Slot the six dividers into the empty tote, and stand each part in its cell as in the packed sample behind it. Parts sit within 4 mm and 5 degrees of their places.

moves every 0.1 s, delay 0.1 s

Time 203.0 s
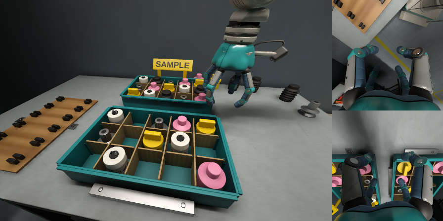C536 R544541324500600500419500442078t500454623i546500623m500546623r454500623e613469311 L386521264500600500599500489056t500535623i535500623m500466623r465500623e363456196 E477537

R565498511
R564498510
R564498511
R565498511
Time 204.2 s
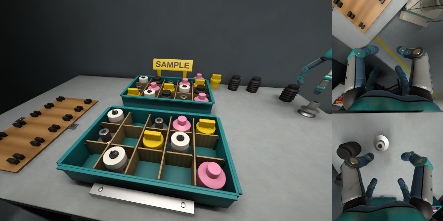C536 R624541338499600500419499442078t500454623i546500623m500546623r454500623e637449279 L386521264500600500599500489056t500535623i535500623m500466623r465500623e363456196 E477537

R525507503
R513506502
R506504501
hold
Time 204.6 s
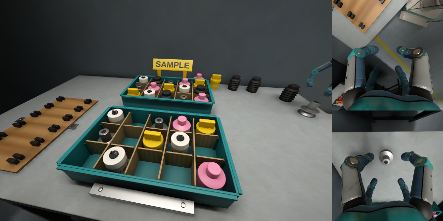C536 R632544339500600500419500442078t500454623i546500623m500546623r454500623e637450280 L386521264500600500599500489056t500535623i535500623m500466623r465500623e363456196 E477537

hold
hold
hold
hold
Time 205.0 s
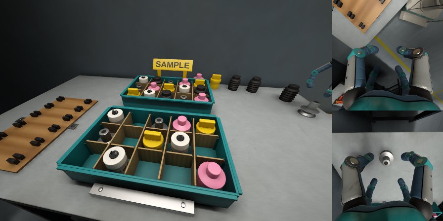C536 R632544339500600500419500442078t500454623i546500623m500546623r454500623e637450280 L386521264500600500599500489056t500535623i535500623m500466623r465500623e363456196 E477537

R497510502t500509500i491500500m500491500r508500500
R494520504500499500500t500512500i488500500m500488500r512500500
R496524503t500512500i488500500m500488500r512500500
R498522501t500512500i488500500m500488500r512500500
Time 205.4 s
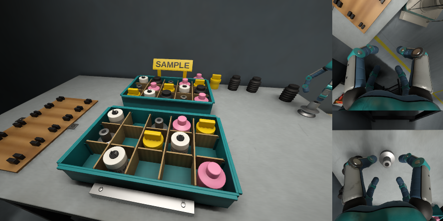C536 R630551341500600500419500441058t500465623i536500623m500536623r463500623e636455283 L386521264500600500599500489056t500535623i535500623m500466623r465500623e363456196 E477537

R500516499t500512500i488500500m500488500r513500500
R500509499t500512500i488500500m500488500r513500500e497503507
R500504500t500512500i488500500m500488500r513500500e498501504
Rt500512500i488500500m500488500r513500500e499499501
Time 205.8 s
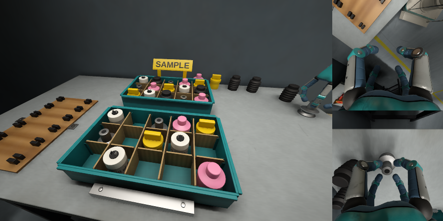C536 R630557341500600500419500441030t500480623i523500623m500523623r477500624e635457286 L386521264500600500599500489056t500535623i535500623m500466623r465500623e363456196 E477537

Rt500502500i494500500m500494500r506500499
Rt500508496i488500495m500488495r513500494
Rt500517489i475500484m500475484r524500484
Rt500526483i465500473m500465473r533500474
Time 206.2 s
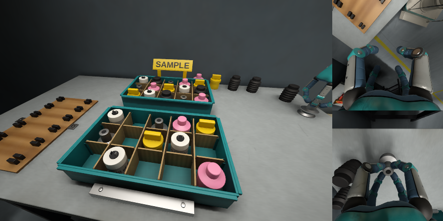C536 R630557341500600500419500441019t500485623i517500623m500517623r485500623e635457286 L386522264500600500599500489056t500535623i535500623m500466623r465500623e363456196 E477537

R500496500t500520488i471500480m500471480r526500482
R500487499t500517490i474500483m500474483r523500486
R496477499r522500486
R481469497
